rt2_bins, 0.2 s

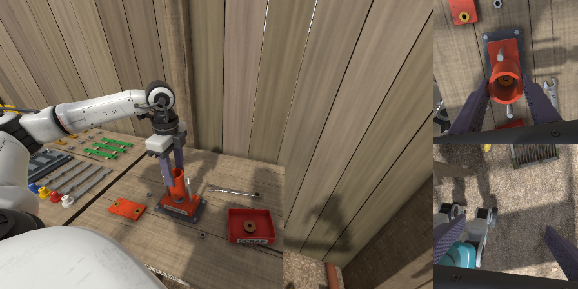R 300 -269 362, 0 0 -100, 0 -100 0, 128. L 367 417 153, 0 -1 -100, 94 35 0, 52. Base. Camera 139 57 547, 64 53 -56, 64 -77 0

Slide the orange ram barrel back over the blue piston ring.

0 128 128 128 128 128 128 0 128 128 124 128 128 128 172 128 128 128
